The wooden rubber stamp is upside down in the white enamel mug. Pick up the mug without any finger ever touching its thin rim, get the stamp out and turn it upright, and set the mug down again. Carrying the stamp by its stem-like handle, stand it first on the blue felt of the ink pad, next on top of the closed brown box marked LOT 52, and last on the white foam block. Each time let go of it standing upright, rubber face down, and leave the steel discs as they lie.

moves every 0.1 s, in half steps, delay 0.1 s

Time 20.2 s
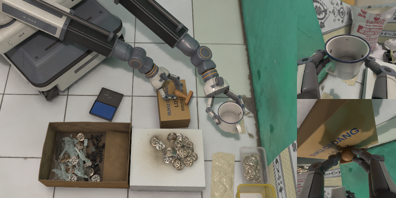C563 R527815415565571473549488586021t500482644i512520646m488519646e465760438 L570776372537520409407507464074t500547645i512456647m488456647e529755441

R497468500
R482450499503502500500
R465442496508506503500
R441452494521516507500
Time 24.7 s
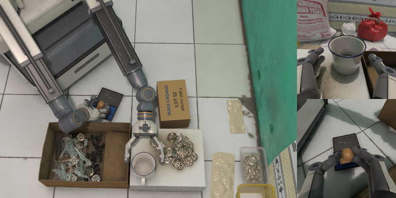C563 R445825407532572561586505449022t500480645i512520647m488520646e414767387 L493804342497532405400500503112t500565646i512436647m488436647e484773417

Rt500497500i500503500m500503500 L527440583500498500500
Rt500496500i500504500m500504500 L552440581499494499500
Rt500487500i500512500m500513500 L578446569497490497500
Rt500485500i500514500m500514500 L595450558496484496500
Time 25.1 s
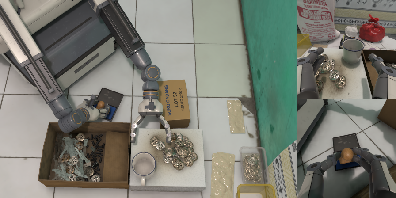C563 R445825407532572561586505449030t500477645i512524647m488523647e414767387 L502792359500532405400501500112t500565646i512436647m488436647e487762433

L600454555494480494500
Rm500506500 L602456554494480494500
Rt500497500 L602456554494478494500
L602456554494478494500
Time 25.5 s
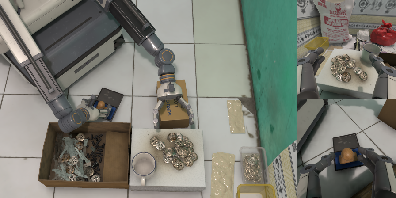C563 R445825407532572561586505449056t500463645i512536647m488536647e414767387 L524783370514528405401504486112t500565646i512436647m488436647e497756444

L602456554494478494500
L602456554494480494500
L600456552493480496500
L593458548493484496500
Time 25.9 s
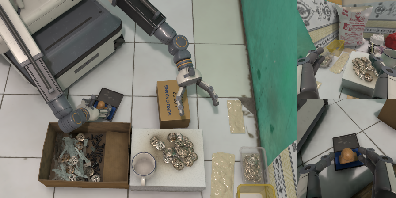C563 R445825407532572561586505449057t500462645i512537647m488536647e414767387 L546774382530524407405507471112t500565646i512436647m488436647e508751452

L581464541496488496500
L558472530
L537480520
L517490511500498500500
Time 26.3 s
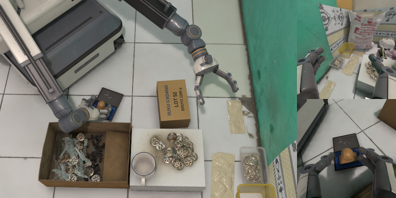C563 R445825407532572561586505449057t500462645i512537647m488536647e414767387 L561767390537520409407508464112t500565646i512436647m488436647e519747458

L506496503
L500496500
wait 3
R501498501t500502500i500498500m500498500
R503498503t500507499i500494499m500494499
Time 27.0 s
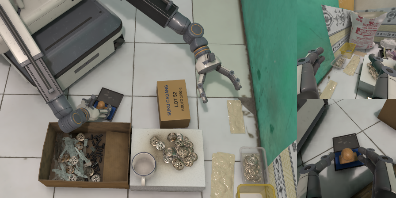C563 R445825407532572561586505449057t500462645i512537647m488536647e414767387 L563767391537521409407508464112t500565646i512436647m488436647e520746459

R503498503t500507500i500492500m500492500
Rt500512500i500488500m500488500
Rt500511500i500489500m500489500
Rt500511500i500488500m500488500
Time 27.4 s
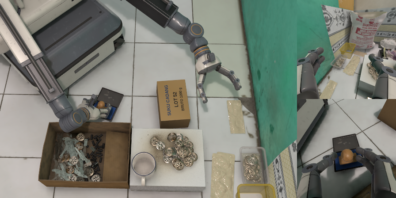C563 R446825407532572561586505449043t500470645i512529646m488529646e414767388 L563767391537521409407508464112t500565646i512436647m488436647e520746459

Rt500506500i500495500m500495500
Rt500508497i500493498m500493498
Rt500516494i500488496m500487496
Rt500522490i500484493m500482493
